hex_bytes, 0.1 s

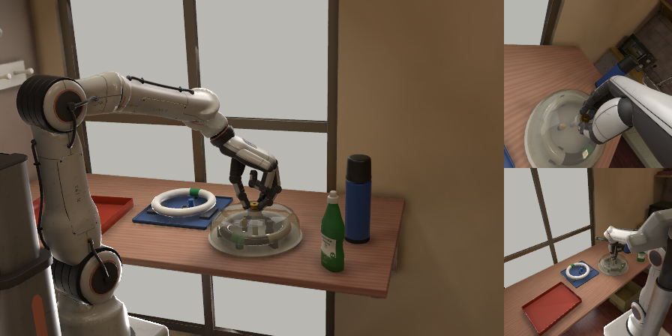R -10 564 1418, -2 100 -2, 99 2 12, 15, tips 22 44 176, 34 81 178, 9 80 177, -15 61 79, -31 59 72. Base. Camera 1433, -1 31 95, 100 3 0

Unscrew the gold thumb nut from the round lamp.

8037FC8007F87FB6C1FF1800800800800800800800800800800800800800800800800800800
